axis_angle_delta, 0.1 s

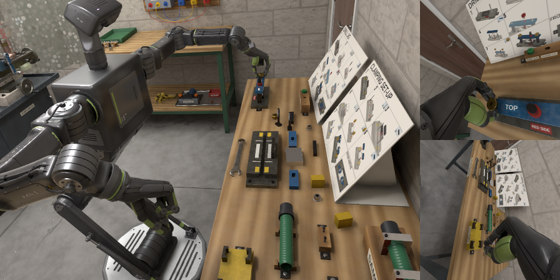R 452 -449 202, 35 -20 -91, 40 91 -4, 0, tips 14 38 123, 19 48 125, 6 44 68, -10 41 60, -22 40 55. L 422 601 98, 0 0 -100, -73 -68 0, 26, tips 15 -26 125, 24 -66 126, 6 -68 126, -10 -40 66, -22 -39 59. Base. Camera 748 -837 703, -34 77 -54, 94 33 -12

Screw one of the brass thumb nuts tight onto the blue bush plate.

right position: 0.0 0.0 0.0; rotation: -0.15 0.99 0.00 0.1; thumb: 0.1 0.3 -0.1; index: 0.0 0.3 0.0; middle: 0.0 0.0 0.0; ring: 0.0 0.0 0.0; little: 0.1 0.0 0.1
left position: 0.0 0.0 0.0; rotation: 0.00 0.00 -1.00 12.6; gripper: 0.8; thumb: 0.2 -1.7 -0.5; index: -0.1 0.6 -0.3; middle: 0.0 1.0 -0.4; ring: 0.0 0.0 -0.2; little: 0.1 0.0 -0.2
base: 0.0 0.0 0.0
